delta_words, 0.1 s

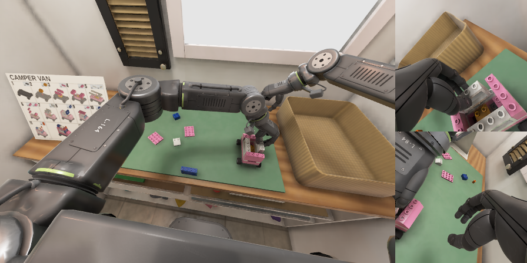R 270 355 403, 0 100 0, -95 0 31, 27, tips 13 20 104, 20 60 105, 5 59 105, -8 34 56, -18 33 51. L 243 418 279, 0 100 0, -99 0 17, 10, tips 12 -28 104, 20 -51 106, 5 -51 105, -9 -36 47, -18 -35 42. Base. Head 8 51. Camera 538, 0 78 62, 100 0 0

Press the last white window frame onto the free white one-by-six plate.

R right 0 open 1t500500500i500500500m500500500r500500500l500500500 L down 3 near 7 tipnear 1 close 10t502482493i498510497m500508496r500500500l500500500 B500500500 E499500
